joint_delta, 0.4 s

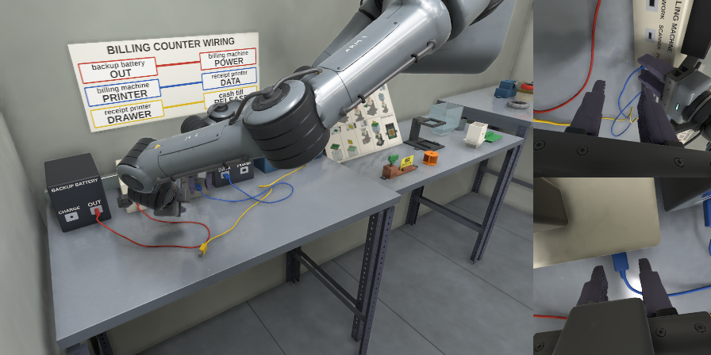R joints 38 -9 -41 48 -12 -84 106, 579 -17 56, 15 -25 -96, -84 -54 0, 40. L joints 53 35 -73 58 -50 28 -68, 573 148 110, 9 -79 -60, 7 -60 80, 40. Torso joints 588. Base. Camera 250 851 560, 12 -88 -46, -99 -13 -1

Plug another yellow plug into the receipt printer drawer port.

R485490491572507427513500 B500500500
